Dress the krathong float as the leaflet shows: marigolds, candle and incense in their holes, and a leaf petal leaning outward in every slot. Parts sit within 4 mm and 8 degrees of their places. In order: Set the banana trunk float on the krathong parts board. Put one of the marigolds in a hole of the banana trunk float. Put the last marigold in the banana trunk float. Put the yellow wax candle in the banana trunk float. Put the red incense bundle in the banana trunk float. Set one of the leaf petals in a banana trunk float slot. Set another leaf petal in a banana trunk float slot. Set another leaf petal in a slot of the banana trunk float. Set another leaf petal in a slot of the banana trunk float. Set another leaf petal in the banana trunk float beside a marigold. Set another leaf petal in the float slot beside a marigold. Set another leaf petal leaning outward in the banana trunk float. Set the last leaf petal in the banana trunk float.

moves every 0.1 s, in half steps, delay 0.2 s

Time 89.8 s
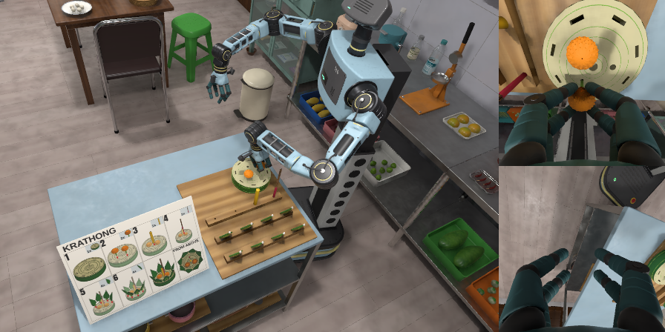C549 R493783598499598483573489433036t519474631i519526631m481526631r481474631e552713655 L544796507524596511450502587008t520512629i519487630m481485630r481514630e591739453

L503514500
L503514500
L503514500
L503514500
L503514500
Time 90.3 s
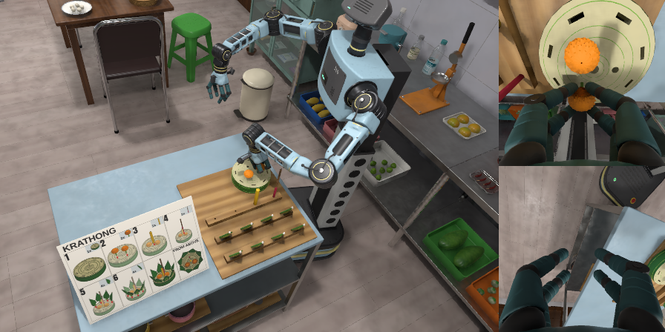C549 R493783598499598483573489433036t519474631i519526631m481526631r481474631e552713655 L544799507525596512450502587008t520512629i519487629m481485630r481514630e591740453

L503514500
L503512500
hold
hold
hold
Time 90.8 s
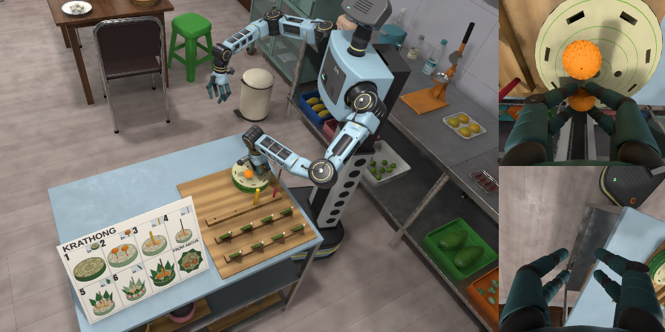C549 R493783598499598483573489433036t519474631i519526631m481526631r481474631e552713655 L544802507525596512451502587008t520512629i519487629m481485630r481514630e591741454

Lt499490496i500517492m500519491r500482492
Lt499496498i500510496m500512495r500489495
Lt499505501i500498500m500500499r500501500
Lt499511502i500490502m500492501r500509501
Lt499511502i500489502m500491501r500509501
Lt499510501i500489502m500491501r500509501
Lt500503500i500495500m500496500r500504500
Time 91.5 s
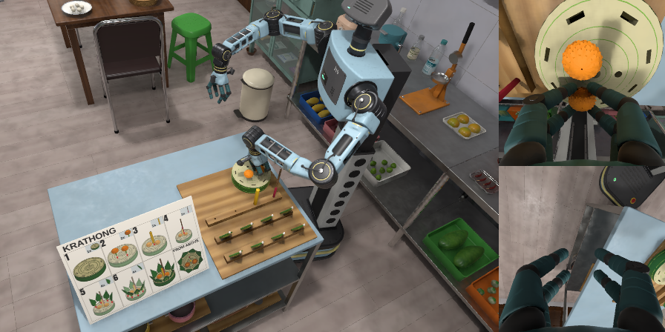C549 R493783598499598483573489433036t519474631i519526631m481526631r481474631e552713655 L544802507525596512450502587020t519519631i519482630m481481631r481519631e591741454

Li500499500m500499500r500501500
L501494498
L498478499
L494458495
L489440489499504502500
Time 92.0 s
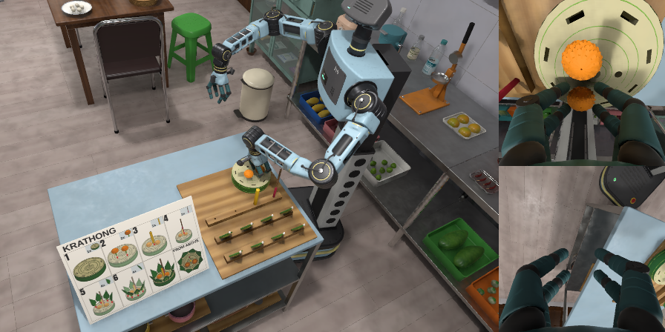C549 R493783598499598483573489433036t519474631i519526631m481526631r481474631e552713655 L544802507525596512450502587032t519524631i519476631m481476631r481524631e591741454

L480430474498510503500
L466428443494524508500
L451432410492538514500
L445446380492552517500
L447462364496558515500
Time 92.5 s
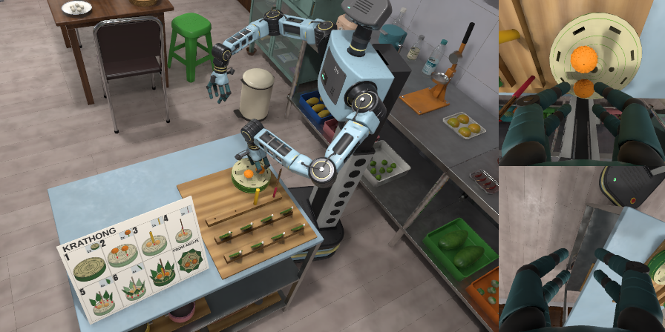C549 R493783598499598483573489433036t519474631i519526631m481526631r481474631e552713655 L540789501522597508457502590032t519524631i519476631m481476631r481524631e589734450

L456482366500558510500
L468500383504552508500
L484514414503540505500
L499522443502526504500
L505518471500514503500
